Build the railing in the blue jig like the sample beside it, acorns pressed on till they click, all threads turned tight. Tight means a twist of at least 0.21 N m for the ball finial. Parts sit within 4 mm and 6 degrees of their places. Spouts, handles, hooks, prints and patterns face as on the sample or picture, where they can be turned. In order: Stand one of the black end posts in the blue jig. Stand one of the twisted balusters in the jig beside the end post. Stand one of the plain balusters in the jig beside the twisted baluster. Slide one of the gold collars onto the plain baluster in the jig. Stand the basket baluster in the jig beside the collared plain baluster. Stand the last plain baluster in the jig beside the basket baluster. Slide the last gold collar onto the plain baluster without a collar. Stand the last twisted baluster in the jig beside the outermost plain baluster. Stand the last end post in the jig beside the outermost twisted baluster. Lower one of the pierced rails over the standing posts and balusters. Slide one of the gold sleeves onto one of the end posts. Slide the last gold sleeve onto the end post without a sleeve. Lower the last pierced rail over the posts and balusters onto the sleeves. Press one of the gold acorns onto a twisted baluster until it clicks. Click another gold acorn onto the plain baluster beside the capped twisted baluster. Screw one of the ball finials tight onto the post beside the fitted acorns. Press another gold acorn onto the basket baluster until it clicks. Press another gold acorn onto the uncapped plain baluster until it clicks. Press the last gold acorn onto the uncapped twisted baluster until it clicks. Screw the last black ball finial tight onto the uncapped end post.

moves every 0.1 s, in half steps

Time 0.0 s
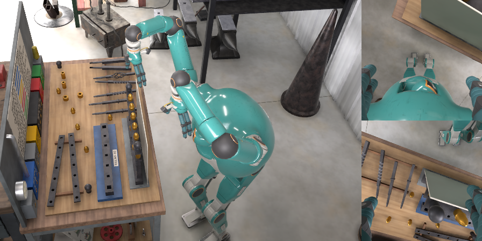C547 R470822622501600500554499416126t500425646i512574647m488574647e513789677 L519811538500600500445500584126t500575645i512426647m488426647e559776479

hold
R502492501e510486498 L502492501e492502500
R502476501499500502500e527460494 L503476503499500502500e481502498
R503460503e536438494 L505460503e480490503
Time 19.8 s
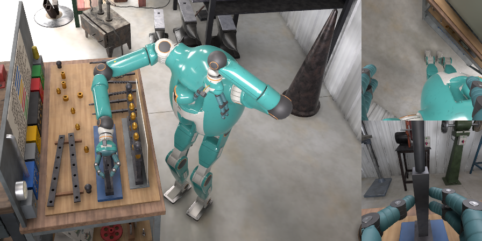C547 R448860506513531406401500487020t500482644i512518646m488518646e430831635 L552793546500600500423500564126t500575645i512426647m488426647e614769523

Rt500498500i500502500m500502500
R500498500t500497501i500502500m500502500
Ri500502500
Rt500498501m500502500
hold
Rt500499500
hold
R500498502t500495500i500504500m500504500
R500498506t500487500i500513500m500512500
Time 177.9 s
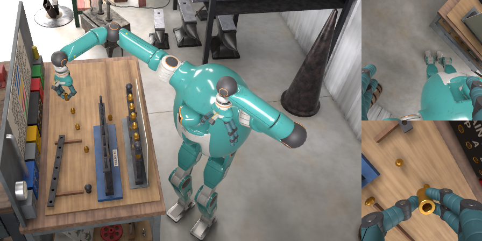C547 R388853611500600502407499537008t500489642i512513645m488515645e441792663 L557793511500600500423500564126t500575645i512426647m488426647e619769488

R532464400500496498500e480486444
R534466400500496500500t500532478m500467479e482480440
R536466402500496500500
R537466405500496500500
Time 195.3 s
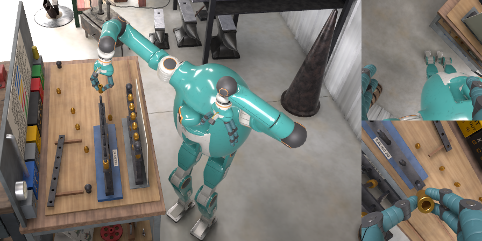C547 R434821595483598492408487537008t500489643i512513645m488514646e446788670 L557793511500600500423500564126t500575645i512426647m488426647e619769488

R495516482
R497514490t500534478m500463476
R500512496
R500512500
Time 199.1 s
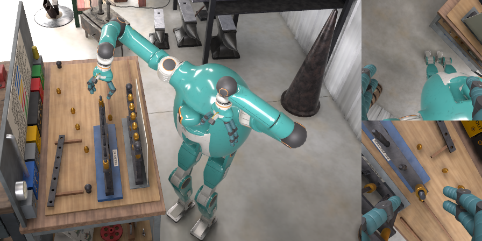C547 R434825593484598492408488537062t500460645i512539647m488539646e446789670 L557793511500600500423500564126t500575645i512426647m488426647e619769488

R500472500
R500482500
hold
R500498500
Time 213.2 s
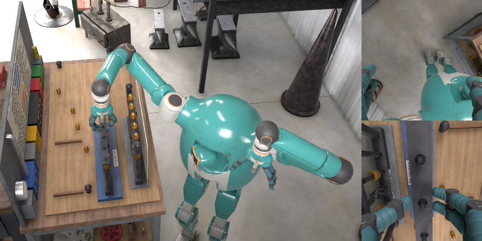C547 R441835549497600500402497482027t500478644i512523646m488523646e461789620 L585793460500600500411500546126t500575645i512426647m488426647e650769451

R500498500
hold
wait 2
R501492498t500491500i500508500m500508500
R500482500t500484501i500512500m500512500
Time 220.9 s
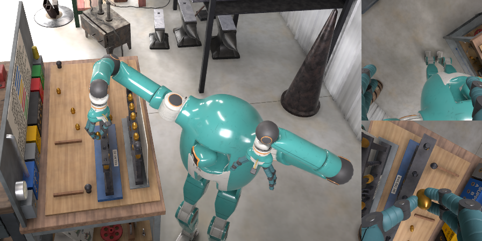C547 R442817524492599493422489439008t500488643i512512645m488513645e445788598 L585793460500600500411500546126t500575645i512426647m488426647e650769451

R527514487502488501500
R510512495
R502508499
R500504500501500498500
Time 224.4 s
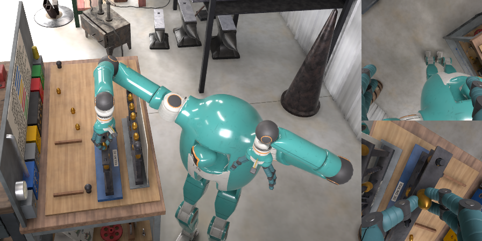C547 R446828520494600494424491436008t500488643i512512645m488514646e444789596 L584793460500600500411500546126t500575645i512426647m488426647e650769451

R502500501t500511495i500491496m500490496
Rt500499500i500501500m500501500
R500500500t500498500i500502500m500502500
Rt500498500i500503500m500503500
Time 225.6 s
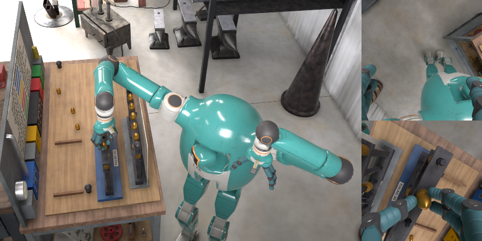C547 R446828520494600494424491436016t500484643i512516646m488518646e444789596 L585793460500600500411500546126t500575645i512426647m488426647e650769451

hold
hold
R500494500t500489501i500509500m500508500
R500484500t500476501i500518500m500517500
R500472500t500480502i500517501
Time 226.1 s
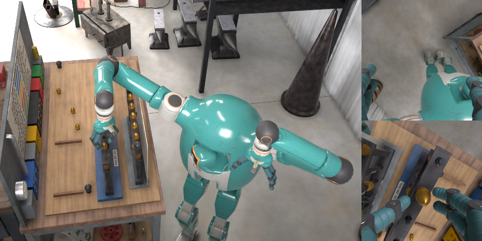C547 R446826521494600494423491436041t500470645i512527646m488528646e444789596 L585793460500600500411500546126t500575645i512426647m488426647e650769451

R499462502t500489501i500512501
R492460514502504501500m500505500
R483466530502508499500
R468482553502512499500
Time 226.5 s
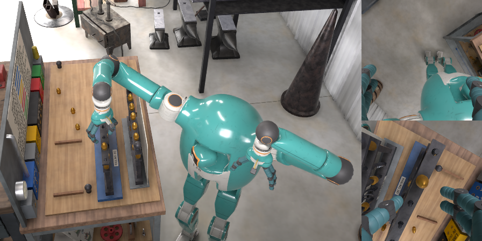C547 R443818525494600495421492439054t500464645i512535647m488535646e444788596 L585793460500600500411500546126t500575645i512426647m488426647e650769451

R457498571505514497500e527504556
R451508584505518497500e534506562
R447514589505520497500e540506564
R445518590505520497500e540502557
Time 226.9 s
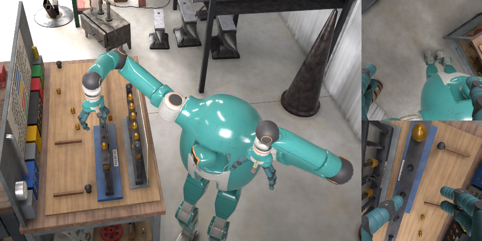C547 R432820543496600499413496450054t500464645i512535647m488535646e452789610 L585793460500600500411500546126t500575645i512426647m488426647e650769451

R447522589507520498500e538502549
R450526585509522496500e534500539
R451538584510524495500e531500530
R454548578507524496500e528500527
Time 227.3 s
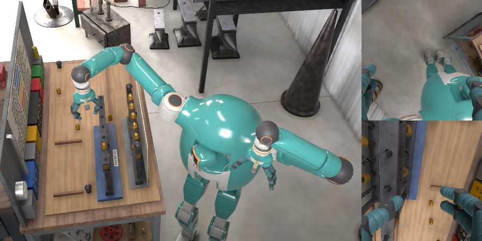C547 R421827562500600505406502466054t500464645i512535647m488535646e460789619 L585793460500600500411500546126t500575645i512426647m488426647e650769451

R456560573507522498500
R460570567504518499500
R461576562502514501500
R462578560498512501500
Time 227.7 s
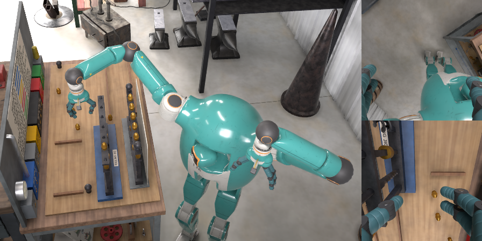C547 R412843576502600507402504479054t500464645i512535647m488535646e465789623 L585793460500600500411500546126t500575645i512426647m488426647e650769451

R462578558495512503500e514512517
R462580558497512503500e509514513
R462580558497512503500e502512507
R463580556495512503500
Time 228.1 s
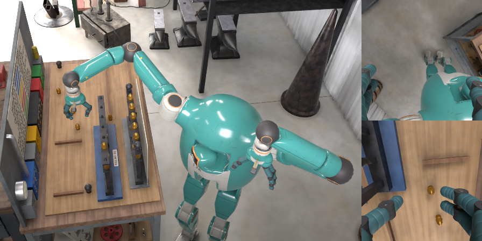C547 R404861589502600503401502488054t500464645i512535647m488535646e466791626 L585793460500600500411500546126t500575645i512426647m488426647e650769451

R463578554495510503500
R470570545497508503500
R477558535497506503500
R488540519499504502500
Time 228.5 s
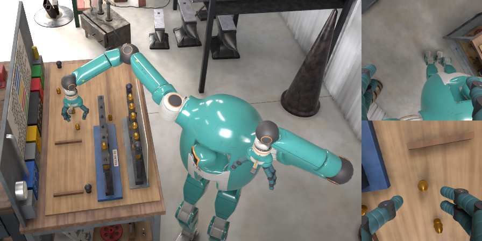C547 R398875598500600500400500494054t500464645i512535647m488535646e464793625 L585793460500600500411500546126t500575645i512426647m488426647e650769451

R495522509
R498510501
hold
R500500500
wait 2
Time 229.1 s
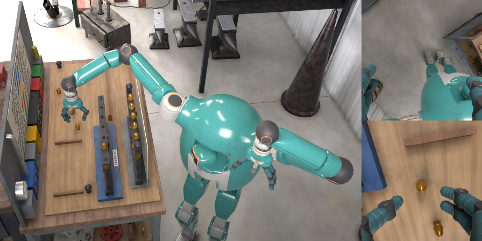C547 R397877598500600500400500494054t500464645i512535647m488535646e463794624 L585793460500600500411500546126t500575645i512426647m488426647e650769451

hold
R501524498t500508500i500491500m500492500e496510501
R501548496t500512500i500488500m500488500
R499552498t500512500i500488500m500488500
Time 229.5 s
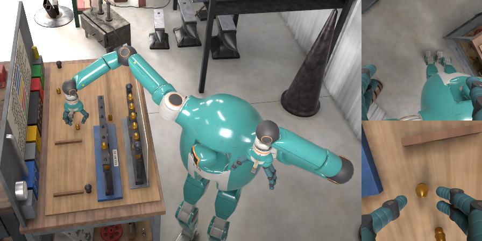C547 R397882598500600500400500494043t500470645i512529647m488530646e462795623 L585793460500600500411500546126t500575645i512426647m488426647e650769451

R498544499t500512500i500487500m500488500
R500530500t500512500i500487500m500488500
R500518500t500511500i500488500m500488500
Rt500505498i500495498m500496499
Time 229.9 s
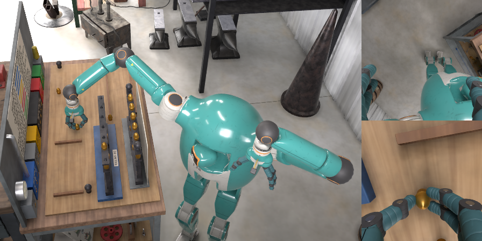C547 R397890598500600500400500495014t500484646i512514647m488515647e459796621 L585793460500600500411500546126t500575645i512426647m488426647e650769451

Rt500517492i500487494m500488495
Rt500529482i500478488m500478489
Rt500536475i500472484m500471484
Rt500536473i500470482m500469482
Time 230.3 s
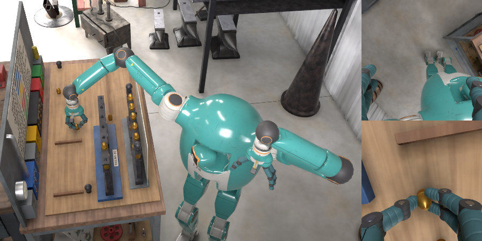C547 R397890598500600500400500495008t500488643i512512645m488514646e459796621 L585793460500600500411500546126t500575645i512426647m488426647e650769451

Rt500537473i500468481m500467480
Rt500536474m500466480
R500498500
R500490500i500469482
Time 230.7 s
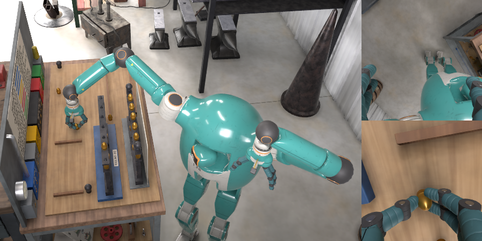C547 R397890598500600500400500495007t500489642i512511645m488515646e459796621 L585793460500600500411500546126t500575645i512426647m488426647e650769451

R500478500
R502462501
R502448501
R500446500e519498514
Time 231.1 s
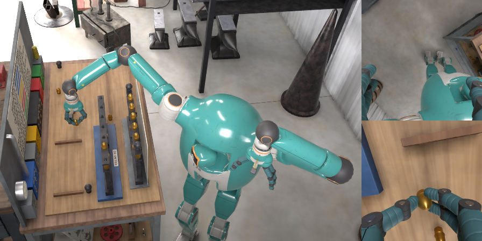C547 R397881598500600500400500494007t500489642i512511645m488515646e461794623 L585793460500600500411500546126t500575645i512426647m488426647e650769451

R500454500
R501472498
hold
hold
Rt500535475m500465479
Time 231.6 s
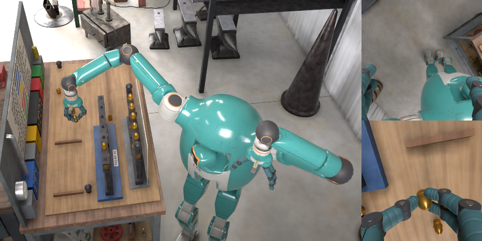C547 R397876598500600500400500494007t500489642i512511645m488515646e463794624 L585793460500600500411500546126t500575645i512426647m488426647e650769451

hold
R502492492
R505480483498498501500
R513462470498494501500
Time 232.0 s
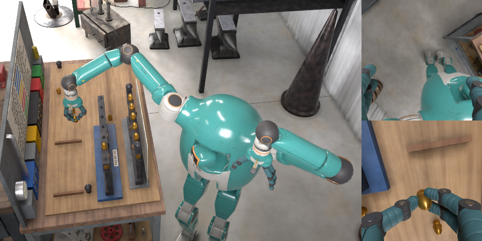C547 R398873595499600499400499493007t500489642i512511645m488514646e464794625 L584793460500600500411500546126t500575645i512426647m488426647e650769451

R519446456499490502500
R523434444499488504500
R525426436499488504500e507496504
R526422433499488502500
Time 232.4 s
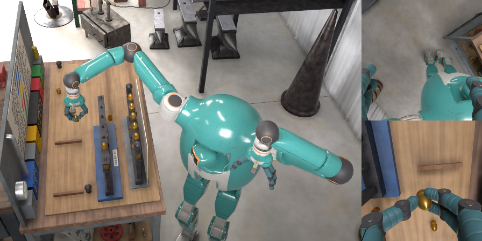C547 R404858583497600499401497484007t500489642i512511645m488514646e466792626 L585793460500600500411500546126t500575645i512426647m488426647e650769451

R526422433498486501500
R528422433497486503500
R530424434499486504500
R536428433499484502500e482500484
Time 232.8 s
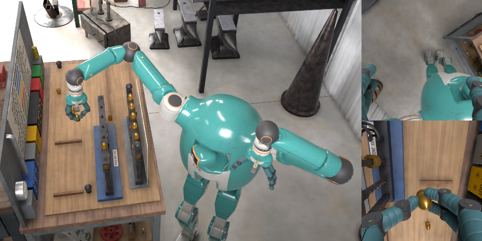C547 R410841568494600498404494473007t500489642i512511645m488514646e465790624 L585793460500600500411500546126t500575645i512426647m488426647e650769451

R542434433498482501500t500535477m500464478e481504486
R553440434497478503500e483500487
R562446437499476504500e484498485
R568454437499474504500e481500480
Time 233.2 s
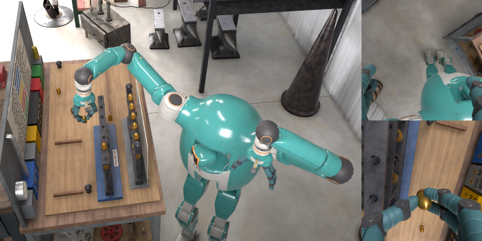C547 R422828555492600496410491458007t500488643i512511645m488514646e461790621 L585793460500600500411500546126t500575645i512426647m488426647e650769451

R571456435499472502500
R570456437499474502500
R567462440497476503500
R553476453498480501500
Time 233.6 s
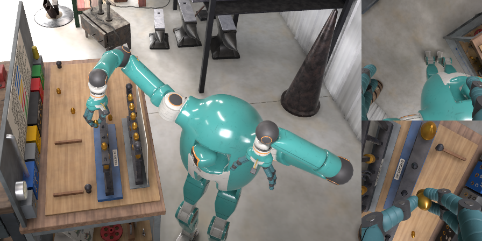C547 R437819541490599493420488441007t500488643i512511645m488514646e456789615 L585793460500600500411500546126t500575645i512426647m488426647e650769451

R539490466500484500500
R523502480500490500500
R509506492
R502506499
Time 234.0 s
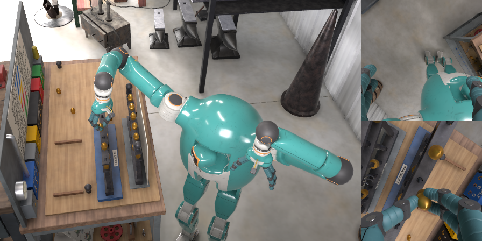C547 R441820538490599493424488436007t500488643i512511645m488514646e453789611 L585793460500600500411500546126t500575645i512426647m488426647e650769451

R500502500
hold
hold
R504506495t500535476i500470483m500464477
R510514488502500499500
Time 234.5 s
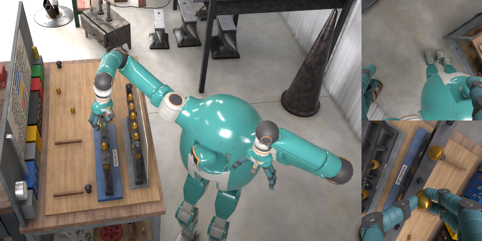C547 R442820538490599493424488436007t500488643i512511645m488514646e453789611 L585793460500600500411500546126t500575645i512426647m488426647e650769451

R510518486503500497500
R510516486
R507514492501500498500
R502512499
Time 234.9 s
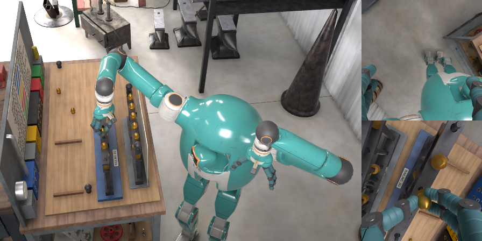C547 R444824535492600494424490436007t500488643i512511645m488514645e452789609 L585793460500600500411500546126t500575645i512426647m488426647e650769451

R500512500
R500514500
R500518500
R499518502
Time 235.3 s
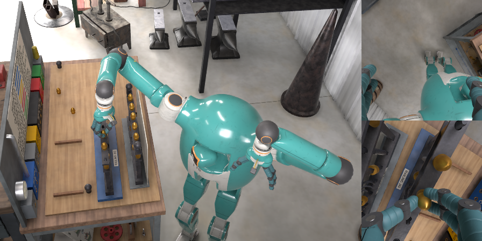C547 R444827535492600494424490436007t500488643i512511645m488514645e452789610 L585793460500600500411500546126t500575645i512426647m488426647e650769451

R500510500
R500504500
hold
hold
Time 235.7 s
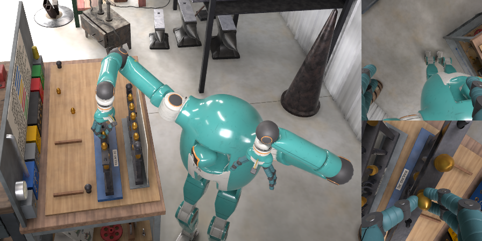C547 R444828535492600494423490436007t500488643i512511645m488514645e453789611 L585793460500600500411500546126t500575645i512426647m488426647e650769451

R498512499t500535477m500464476
R498520499
R499524502
R499528502t500537473i500470482m500468482
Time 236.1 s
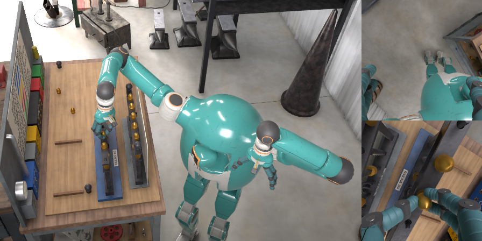C547 R444829535492599493423489437007t500488643i512511645m488514645e453789611 L585793460500600500411500546126t500575645i512426647m488426647e650769451

R498528501
R498526501
R498514501
R499500502
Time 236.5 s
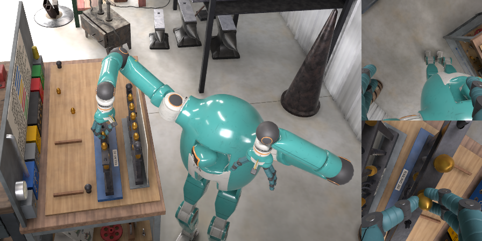C547 R444829535492599494423490436007t500489642i512511645m488515645e453789611 L585794460500600501411500546126t500575645i512426647m488426647e650769450

R499494502
R499490502
R500488500
hold
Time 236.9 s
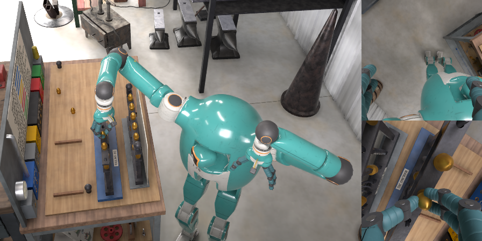C547 R444828535492600494424491436007t500489642i512511645m488515645e453789610 L584793460500600500411500546126t500575645i512426647m488426647e650769451

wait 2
R502496501t500529482i500476488m500474488
R502500501t500511495i500491497m500491497
Rt500499500i500501500m500501500
Rt500498500i500502500m500502500
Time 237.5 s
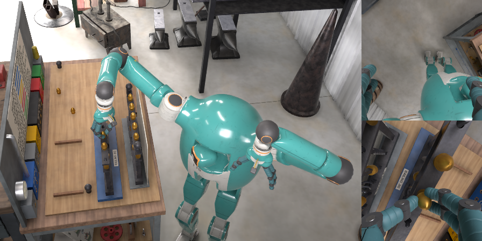C547 R444828535492600494424490436010t500487643i512512646m488516646e453788611 L585793460500600500411500546126t500575645i512426647m488426647e650769451

Rt500498499i500502499m500502499
hold
hold
hold
R500494500t500495501i500506500m500504500
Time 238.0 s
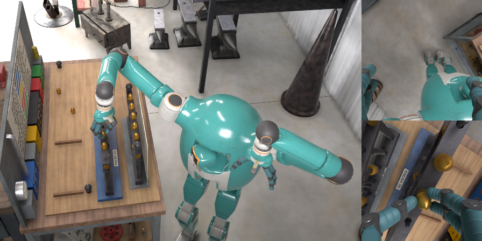C547 R444828535492600494424490436015t500485642i512515645m488518645e453788611 L585793460500600500411500546126t500575645i512426647m488426647e650769451

R500486500t500484502i500519501m500516501
R500470500t500475503i500527501m500523501
R499458498i500521501m500518501
R493446488502498501500t500487501
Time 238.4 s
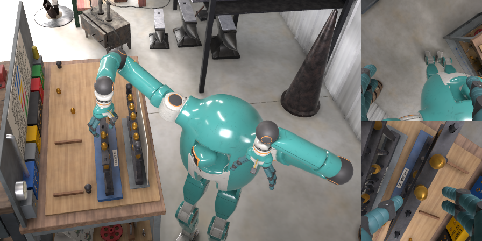C547 R443821535492600494424490436060t500462645i512539646m488539647e451788609 L585793460500600500411500546126t500575645i512426647m488426647e650769451

R486440477504496501500
R472452461507492504500
R462468445511488505500m500501500
R460490445513484506500t500499500e469496420
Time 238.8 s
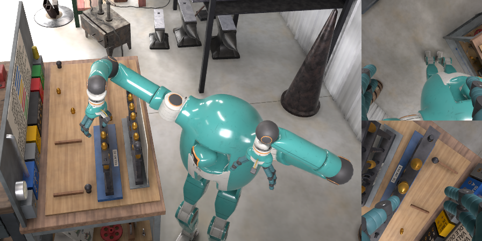C547 R437811525490599500429492430065t500459645i512541646m488540647e443788594 L585793460500600500411500546126t500575645i512426647m488426647e650769451

R461506449511484505500e482492441
R464512452508484507500e488488447
R462528451509484505500e489494451
R457544448509482505500
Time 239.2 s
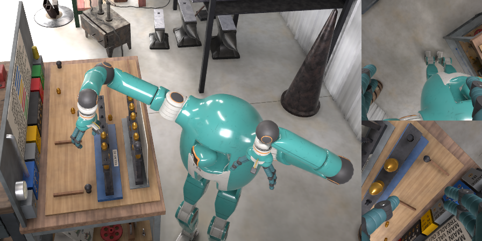C547 R428815514486599506438496421066t500458645i512541646m488541647e440786581 L585793460500600500411500546126t500575645i512426647m488426647e650769451

R462568458504488501500
R474586474496496499500
R486594490490502497500
R492602498487508494500
